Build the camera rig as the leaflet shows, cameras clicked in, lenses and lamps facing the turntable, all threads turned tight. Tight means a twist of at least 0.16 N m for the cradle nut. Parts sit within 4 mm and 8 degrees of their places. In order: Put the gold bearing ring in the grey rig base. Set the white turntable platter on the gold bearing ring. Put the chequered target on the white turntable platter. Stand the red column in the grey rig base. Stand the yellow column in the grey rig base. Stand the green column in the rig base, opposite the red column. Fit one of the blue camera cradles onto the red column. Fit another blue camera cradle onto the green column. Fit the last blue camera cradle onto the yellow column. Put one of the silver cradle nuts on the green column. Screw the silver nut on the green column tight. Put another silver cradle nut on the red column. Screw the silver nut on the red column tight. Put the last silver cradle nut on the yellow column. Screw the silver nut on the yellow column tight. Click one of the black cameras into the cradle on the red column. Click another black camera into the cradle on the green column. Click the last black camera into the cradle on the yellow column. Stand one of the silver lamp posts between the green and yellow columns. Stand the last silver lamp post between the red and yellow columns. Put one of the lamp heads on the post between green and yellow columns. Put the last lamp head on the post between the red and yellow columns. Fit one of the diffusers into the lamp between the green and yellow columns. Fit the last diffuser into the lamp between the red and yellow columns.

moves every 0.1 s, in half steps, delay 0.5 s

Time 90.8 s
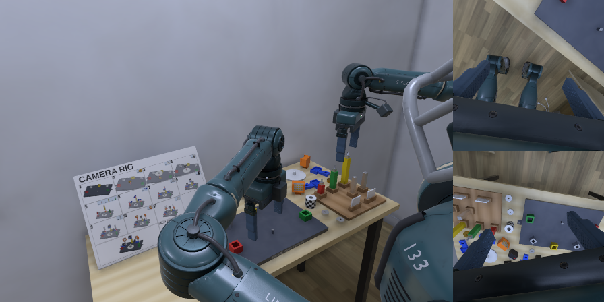C523 R583585431499600499437499423110e656545420 L517608385500600500563500578110e484564319

hold
R500496500 L500496500
R500488500e500488500 L500488500e500488500
R500476500e500474500 L500476500e500474500
R500464500e500462500 L500464500e500462500
R500456500e500458500 L500456500e500458500
R500444500e499452498 L500444500e503452501
R500448500e499454498 L500448500e502454499
R500456500e499458498 L500456500e500458500
R500464500e500460500 L500464500e500462500
R500462500e500460500 L500460500e500460500
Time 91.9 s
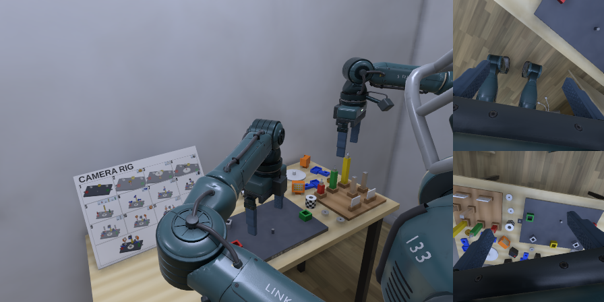C523 R583580431499600499437499423110e656541419 L517603385500600500563500578110e484560319

R500462500e501462502 L500462500e500460500
R500458500e500458500 L500458500e500458500
R500458500e500458500 L500458500e500458500
R500460500e500458500 L500460500e500460500
R500460500e500460500 L500460500e500460500
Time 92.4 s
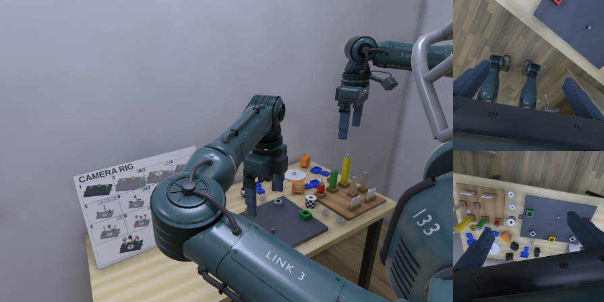C523 R583568431499600499437499423110e655529419 L517591385500600500563500578110e484548319

R500460500e500460500 L500460500e500460500
R500460500e500460500 L500460500e500460500
R500460500e500460500 L500460500e500460500
R500462500e500460500 L500462500e500460500
R500462500e500460500 L500462500e500460500
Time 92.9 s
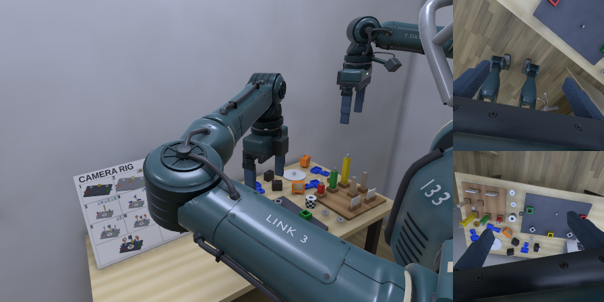C523 R583557431499600499437499423110e655518419 L517580385500600500563500578110e484537319

R500464500e501462502 L500464500e500462500
R500468500e502464504 L500470500e498464501
R500480500e502474504 L500480500e498474501
hold
L500500500
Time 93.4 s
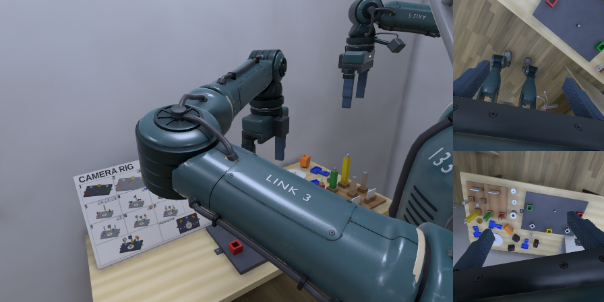C523 R583546431499600499437499423110e656508419 L517569385500600500563500578110e484527319

hold
hold
hold
B502498501
B506492502
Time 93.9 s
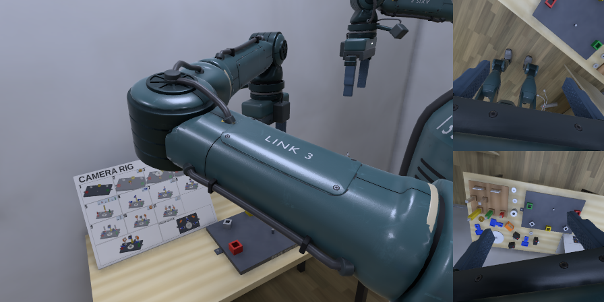C523 R583540431499600499437499423110e656500420 L517563385500600500563500578110e484519319

B512484503
B518477505
B523472506
B526468507
B527466508
B527466508
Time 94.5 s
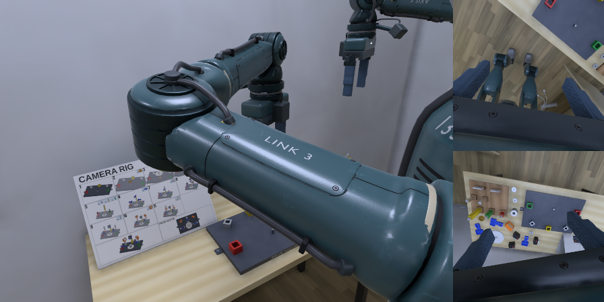C523 R582540432499600499437499422110e656500421 L517563386500600500563500578110e484519320

B525468507
B522471506
B518477505
B514483504
B508491502
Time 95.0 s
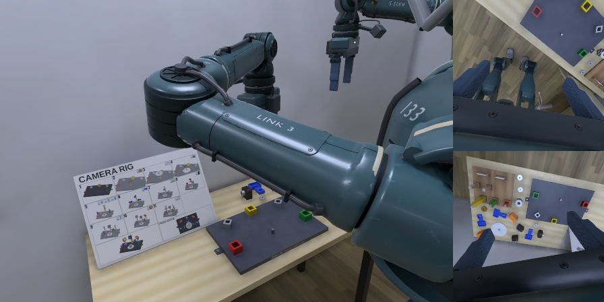C523 R580540451500600499439499421110e653500442 L515563403500600500561500579110e484519336

hold
R500498496
hold
hold
hold
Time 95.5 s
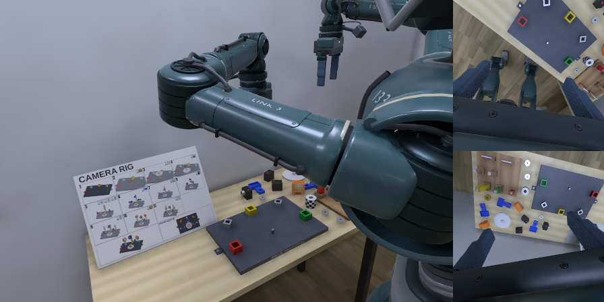C523 R577540469499600499440499420110e651500461 L514563420500600500559500581110e484519352

hold
hold
hold
R501500502
R504502505498502501500
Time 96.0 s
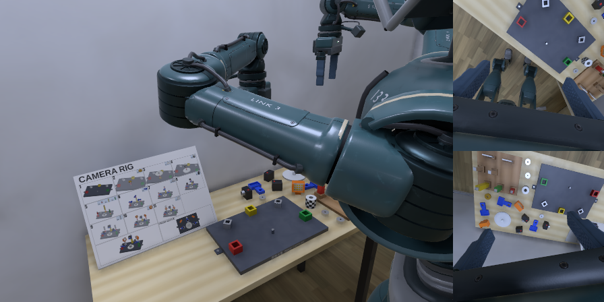C523 R577540470499600499440499420110e650500462 L514563420500600500559500581110e483519352

R507504510499506503500
R511508515498508505500e514514498
R514510518496510506500e521516497
R518514521496514506500e522524499
R518520525494516507500e525532502
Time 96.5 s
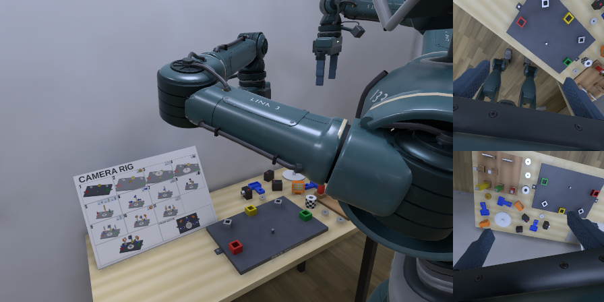C523 R577540470499600499440499420110e650500462 L513563420500600500559500581110e483519353

R518526527492516508500e525538502
R518530527491516510500e525542502
R516536526491516510500e524550505
R511542524489516509500e518552507
R504548520487514510500e513558510
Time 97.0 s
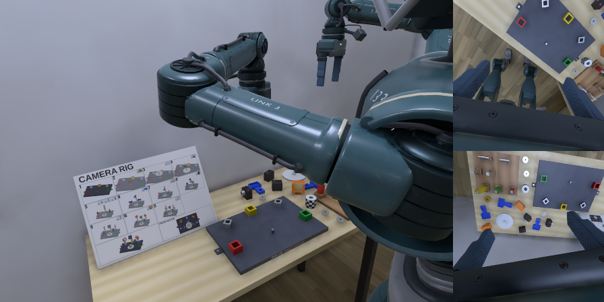C523 R581543475494600496432493427110e656507462 L514563420500600500559500581110e483519353

R497552517486512508500e507562512
R488556512488510507500e497564517
R476558506487508506500e489564520
R465558500487504506500e480562524
R456558495489500505500e471562524
